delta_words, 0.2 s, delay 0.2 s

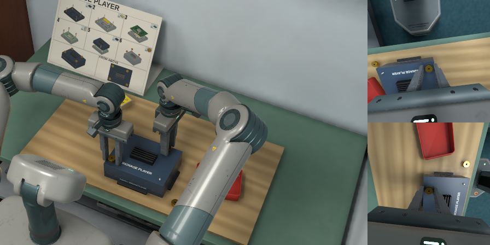R 37 1320 1155, 0 100 0, -48 0 -88, 34. L -137 1321 1101, 0 100 0, -93 0 38, 34. Base. Camera 2214, 5 72 69, 100 -7 0

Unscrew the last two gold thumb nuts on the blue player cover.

R right 1 down 1 ccw 1 close 21 L right 0 ccw 1 close 21 B500500500
